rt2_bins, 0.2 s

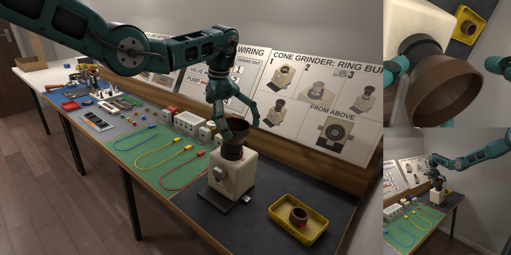R 619 -124 1038, -6 -56 -82, -9 -82 57, 100, tips 0 -58 152, 50 29 152, -51 29 152. Base. Camera 167 -449 1355, 57 65 -49, 75 -67 -1

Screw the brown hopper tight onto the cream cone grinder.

0 128 128 128 125 129 209 82 128 128 128 128 128 128 128 128 128 128 128 128
